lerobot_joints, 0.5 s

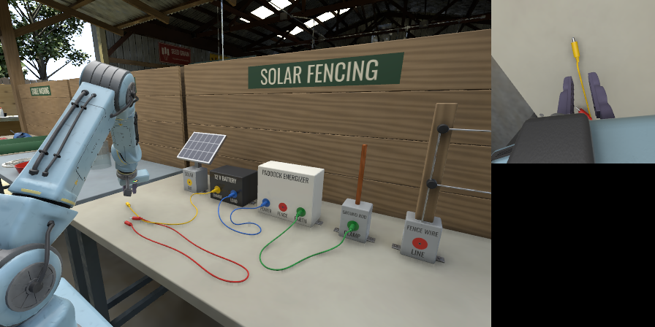R joints -20 39 28 102 -14 24 -33, 481 409 80, 12 42 -90, 96 -29 0, 21. Torso joints 499. Base. Camera 12 -487 427, 79 55 -25, 57 -82 0
{"j1.pos": -20.3, "j2.pos": 38.9, "j3.pos": 27.8, "j4.pos": 101.8, "j5.pos": -13.7, "j6.pos": 24.1, "j7.pos": -33.3, "grip.pos": 30, "t1.pos": 499.3, "forward.pos": 0.0, "left.pos": 0.0, "turn_left.pos": 0.0}

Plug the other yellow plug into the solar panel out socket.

{"j1.pos": -21.6, "j2.pos": 40.9, "j3.pos": 27.1, "j4.pos": 101.6, "j5.pos": -14.1, "j6.pos": 22.1, "j7.pos": -32.9, "grip.pos": 30, "t1.pos": 499.3, "forward.pos": 0.0, "left.pos": 0.1, "turn_left.pos": 0.0}
